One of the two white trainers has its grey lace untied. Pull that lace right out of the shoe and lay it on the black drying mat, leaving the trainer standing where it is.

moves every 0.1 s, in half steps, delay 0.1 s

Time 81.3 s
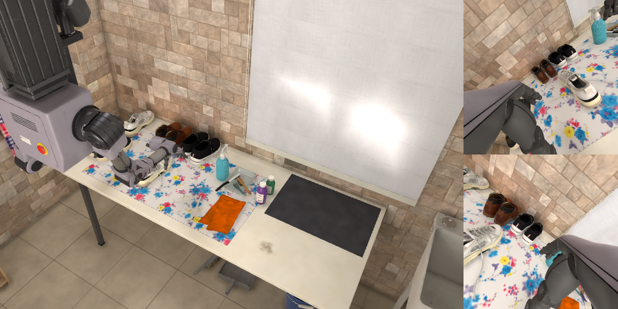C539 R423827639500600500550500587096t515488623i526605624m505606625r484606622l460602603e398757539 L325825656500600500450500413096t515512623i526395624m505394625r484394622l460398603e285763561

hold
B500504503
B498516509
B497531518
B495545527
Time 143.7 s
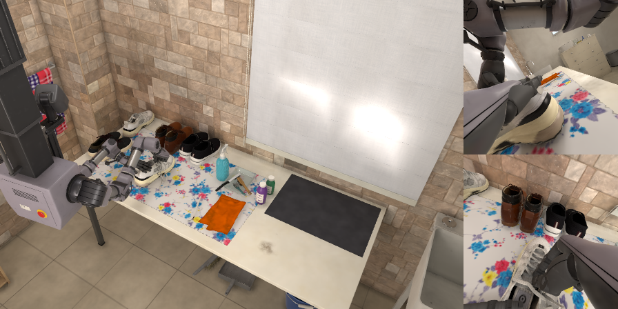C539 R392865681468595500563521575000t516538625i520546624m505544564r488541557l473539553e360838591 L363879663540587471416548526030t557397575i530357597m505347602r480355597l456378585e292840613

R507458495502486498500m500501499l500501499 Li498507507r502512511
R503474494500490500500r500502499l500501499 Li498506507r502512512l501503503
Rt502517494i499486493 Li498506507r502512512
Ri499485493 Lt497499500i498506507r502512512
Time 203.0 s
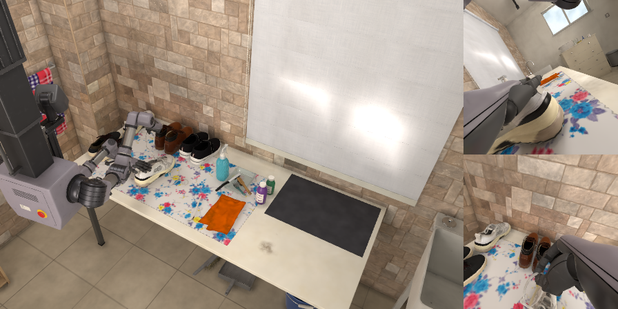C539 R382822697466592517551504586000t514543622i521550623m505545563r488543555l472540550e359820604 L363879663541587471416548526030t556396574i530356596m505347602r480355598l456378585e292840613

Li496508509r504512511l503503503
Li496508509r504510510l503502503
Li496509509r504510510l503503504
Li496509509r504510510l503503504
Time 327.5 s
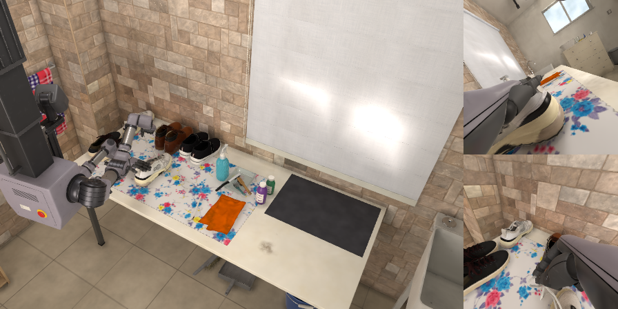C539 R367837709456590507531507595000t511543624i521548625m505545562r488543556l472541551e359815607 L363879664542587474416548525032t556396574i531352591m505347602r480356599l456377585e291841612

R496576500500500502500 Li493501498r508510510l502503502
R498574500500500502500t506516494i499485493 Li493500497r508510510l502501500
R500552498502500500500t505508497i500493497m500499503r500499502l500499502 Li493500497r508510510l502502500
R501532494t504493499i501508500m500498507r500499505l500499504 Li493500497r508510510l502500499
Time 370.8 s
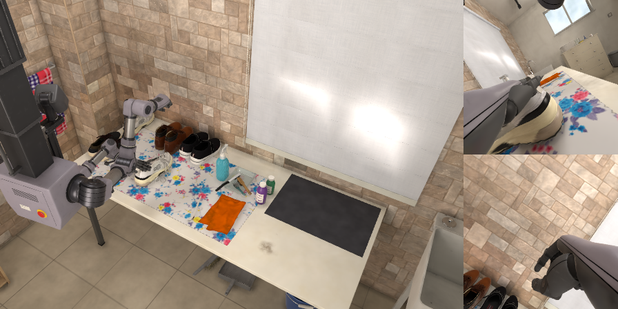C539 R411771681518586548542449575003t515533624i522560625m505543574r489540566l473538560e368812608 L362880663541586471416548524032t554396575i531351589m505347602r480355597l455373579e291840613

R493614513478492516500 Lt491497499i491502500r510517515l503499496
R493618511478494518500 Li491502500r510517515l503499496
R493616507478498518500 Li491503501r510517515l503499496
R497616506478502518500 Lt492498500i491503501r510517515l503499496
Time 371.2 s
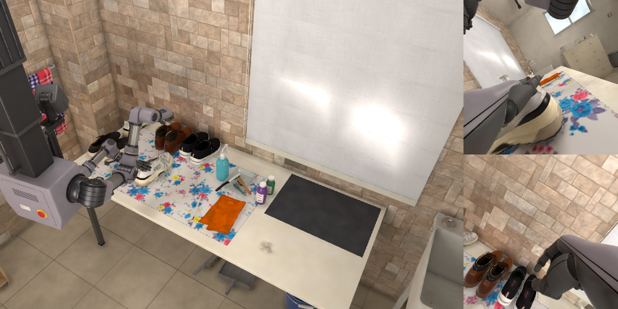C539 R409795684504594534543467584003t515533624i522560625m505543574r489540566l473538560e369820604 L362880663541586471416549524032t554396574i531351589m505347602r480355597l455373579e291840613

R498618502478504518500 Li491503501r510517515l503499496
R498616500478504518500 Li491503501r510517515l503499496
R498618500478504518500 Lt492498501i491503501r510517515l503499496
R500618500478504518500 Lt493498501i491503501r510517515l503499496
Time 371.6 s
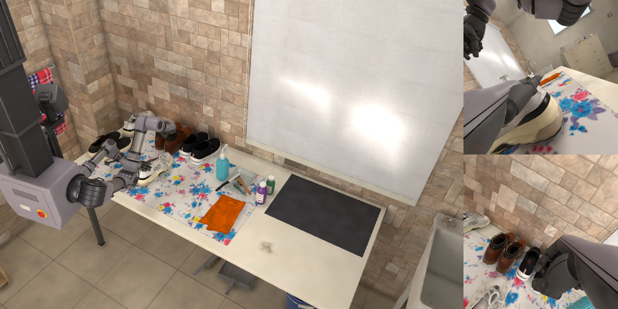C539 R408819685492598519548487587003t515533624i522560625m505543574r489540566l473538560e370827600 L362880663541586471416549524032t554396574i531351589m505347602r480356597l455373579e291840613

R500620500478504518500 Li491503501r510517515l503499496
R498592500483504512500 Lt492497500i491503501r510517515l503499496
R498550498 Lt491497500i491503501r510517515l503499496
R498512496498500502500 Lt492497500i491503501r510517515l503499496
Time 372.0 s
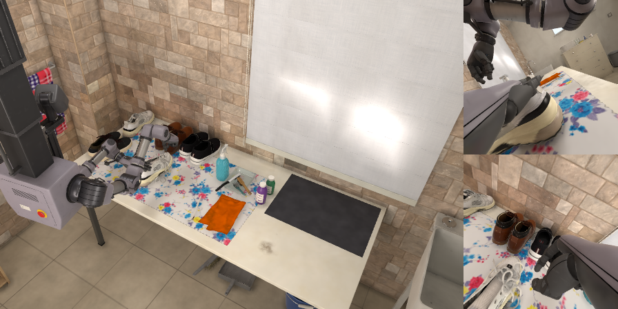C539 R408843685480598504551507586003t515533624i522560625m505543574r489540566l473538560e372830597 L362880663541586471416549524032t555396574i531351590m505347602r480356597l455373579e291840613

Li491503501r510517516l503499496
Li491503501r510517516l503499496
R490522503500500498500 Li491503501r510516516l503499496
R476556516501496494500 Lt490497500i491503501r510517516l503499496
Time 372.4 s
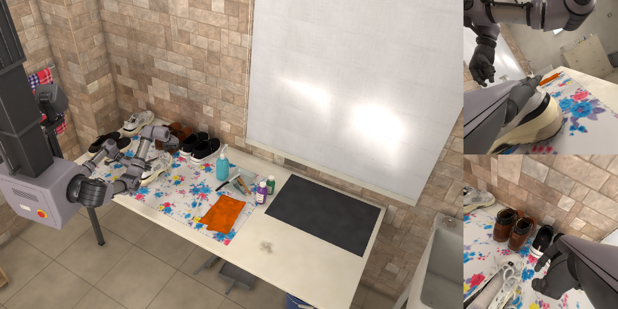C539 R408844685480598504550507586003t515533624i522560625m505543574r489540566l473538560e372830597 L362880663541586471416549524032t556396574i531351589m505347602r480355597l455373578e291840613

R465580522501494492500 Li491503501r510516515l503499496
R465580522501494492500 Li491503501r510515514l503499496
R476572516501496494500 Lt492498500i491503501r510515514l503499496
R485562506 Li491503501r510516514l503499496
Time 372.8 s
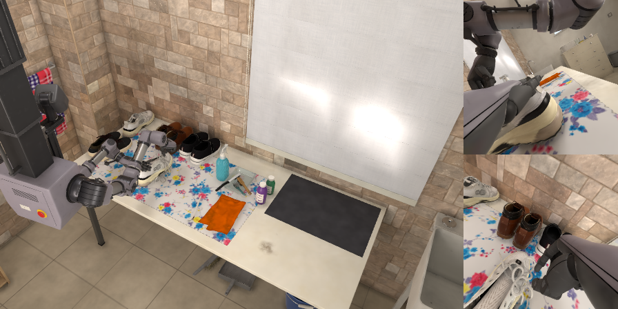C539 R403856690484599503548505588003t515533624i522560625m505543574r489540566l473538560e367832596 L362880663541586471416548524032t555396574i531351589m505347602r480355598l455373578e291840613

R494548497 Li491503501r510516515l503499496
R496532496 Lt492497500i491503501r510517515l503499496
R498518496 Lt491497500i491503501r510516515l503499496
R498510496 Lt492497500i491503501r510516515l503499496
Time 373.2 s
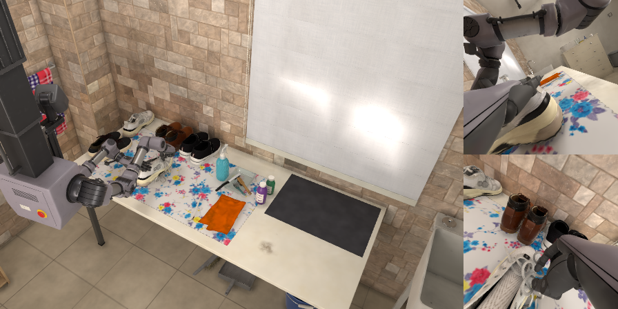C539 R401867691486599503547504588003t515533624i522560625m505543574r489540566l473538560e366834594 L362880663541586471416548524032t555396574i531351589m505347602r480355597l455373578e291840613

Li491503501r510516515l503499496
Li491503501r510516515l503499496
Rt500503500i500497500 Lt493498500i491503501r510517515l503499496
Rt500505500i499496500 Li491503501r510517515l503499496
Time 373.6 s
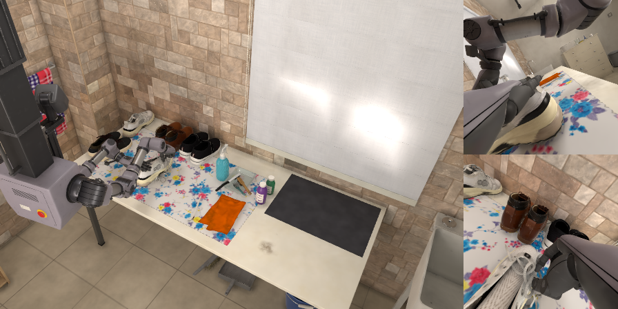C539 R401867691486599504547504588003t515533624i522560625m505543574r489540566l473538560e366835594 L362880663541586471416548524032t556396574i531351589m505347602r480355597l455373578e291840613

Ri499495500 Li491503501r510517515l503499496
Rt500505500i499495500 Lt492497500i491503501r510516515l503499496
Rt500504500i499495500 Li491503501r510516515l503499497
Rt500504500i499495500 Li491503501r510516515l503499497
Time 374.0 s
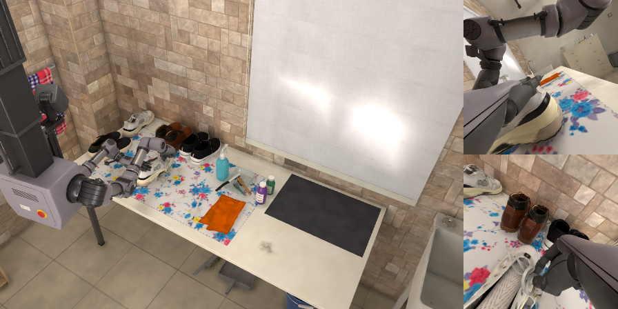C539 R401867691486599504547504588000t515538624i521555626m505543574r489540566l473538560e366835594 L362880663541586471416548524032t555396574i531351589m505347602r480355597l455373578e291840613

Rt500506500i499494499 Li491503501r510516515l503499497
Rt500507500i499493498 Lt490497500i491503501r510517515l503499496
Li491503501r510517515l503499496
Rt501507497i499493497 Lt491497500i491503501r510517515l503499496
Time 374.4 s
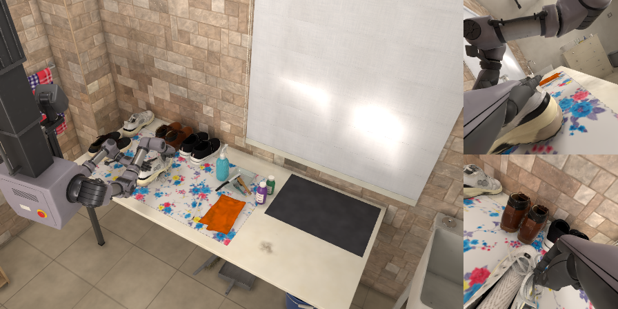C539 R401867691486599504547504588000t514541626i521552626m505543574r489540566l473538560e366835594 L362880663541586471416548524032t556396574i531351589m505347602r480355597l455373579e291840613

Rt502515494i499486494m500500498r500500498l500500498 Lt492498500i491503501r510516515l503499496
Rt503521492i499480491m500500497r500500497 Li491503501r510516515l503499496
Rt503521492i498479490m500500497l500500497 Li491503501r510516515l503499496
Rt504517493m500500497r500500497 Li491503501r510516516l503499496
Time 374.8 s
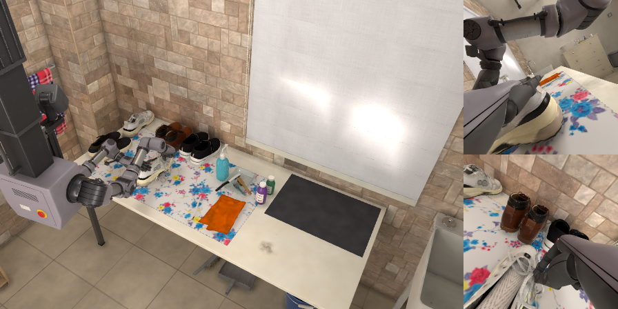C539 R401867691486599504547504588000t512547624i520546624m505544572r489540564l473538558e366835594 L362880663541586471416548524032t555396574i531351589m505347602r480355597l455373579e291840613

Rm500500497r500500497l500500498 Lt492498500i491503501r510516516l503499496
Ri499486493m500500497l500500498 Lt493498500i491503501r510517516l503499496
Rm500500497r500500497l500500498 Li491503501r510515514l503499496
Rm500500497l500500498 Lt494498500i491503501r510516515l503499496
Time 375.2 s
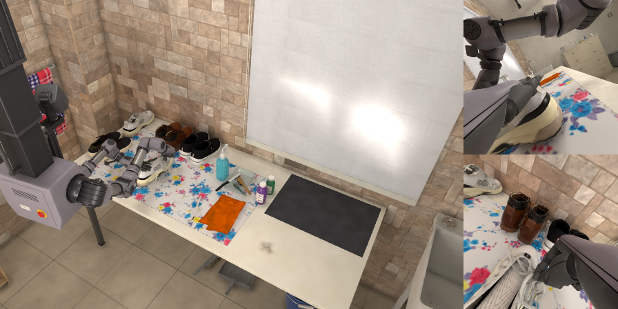C539 R401867691486599504547504588000t510548623i520544623m505544569r489540561l473538556e366835594 L362880663541586471416548524032t555396574i531351589m505347602r480355598l455373579e291840613

Rm500500497r500501497l500501498 Li491503501r510515514l503499496
R499502494m500500497l500501498 Li491503501r510516514l503499496
R499502492m500500497r500501498l500501498 Lt493498500i491503501r510515514l503499496
Rm500500497r500501498 Li491503501r510516515l503499496
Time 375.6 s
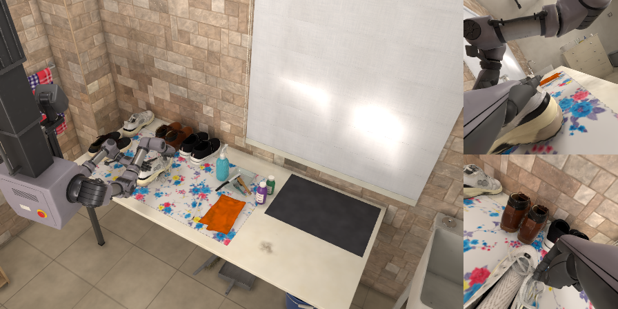C539 R401867691486599504547504588000t510548623i520544624m505545567r488541558l473538553e366835594 L362880663541586471416548524032t555396574i531351589m505347602r480355597l455373579e291840613

Rm500500497l500501499 Lt491497500i491503501r510516515l503499496
Rr500501499l500501499 Li491503501r510516515l503499496
Lt490497501i491503501r510516515l503499496
Rr500501500l500501499 Lt491498501i491503501r510516515l503499496
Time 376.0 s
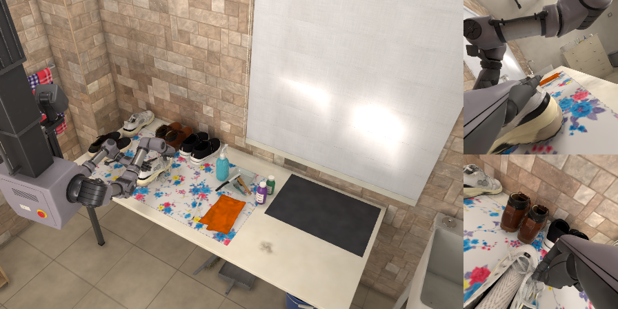C539 R401867691486599504547504588000t510548623i520544624m505545564r488542556l472540551e366835594 L362880663541586471416548524032t555396574i531351589m505347602r480355597l455373578e291840613

Lt492498500i491503501r510516515l503499496
Li491503501r510517515l503499496
R498490496 Li491503501r510517515l503499496
R499468494 Lt491497500i491503501r510517515l503499496
R499452494m500500499 Lt490497500i491503501r510516515l503499496
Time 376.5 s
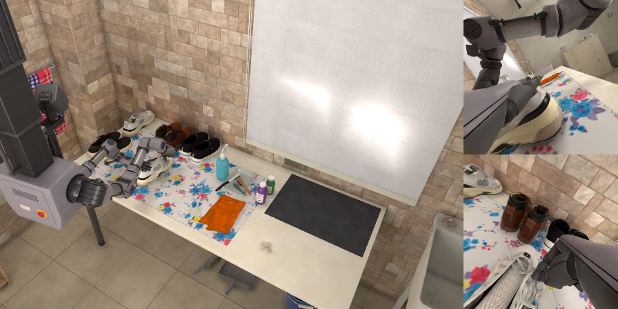C539 R401865691486599504547504588000t510548623i520544624m505545564r488543556l472540550e366834594 L362880663541586471416549524032t555396574i531351590m505347602r480355597l455373578e291840613

R501448494 Li491503501r510516515l503499496
R501462494 Lt491497500i491503501r510516515l503499496
Rt505496502i501505502l500500501 Li491503501r510516515l503499496
Rt505495502m500499504r500498504l500498504 Li491503501r510516515l503499497
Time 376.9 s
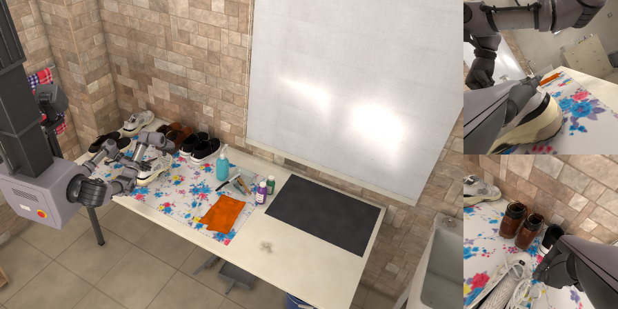C539 R402856690486599504547503588000t510548623i520544624m505545563r488543556l472540550e366832596 L362880663541586471416548524032t555396574i531351589m505347602r480355597l455373578e291840613

Rt505496501m500498507r500498506l501498506 Lt491497500i491503501r510516515l503499497
R498502496m500499508r500498507l501498506 Li491503501r510516515l503499497
Rm500499506r500499505l500499504 Lt492497500i491503501r510517515l503499496
Rt504499500r500499504l500500503 Li491503501r510517515l503499496
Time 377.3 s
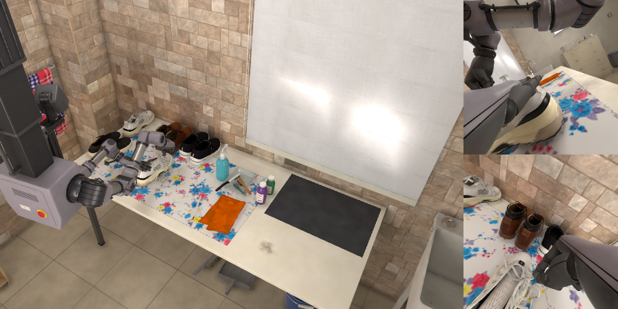C539 R402856690486599504547504588000t511544624i520548625m505543570r489541561l473538556e366832596 L362880663541586471416548524032t555396574i531351589m505347602r480355597l455373579e291840613

Rm500500502 Li491503501r510517515l503499496
Rt503500500r500500501l500500501 Lt489497500i491503501r510516515l503499496
Li491503501r510516515l503499496
Rt503500500r500500499l500500499 Lt490497500i491503501r510516515l503499496
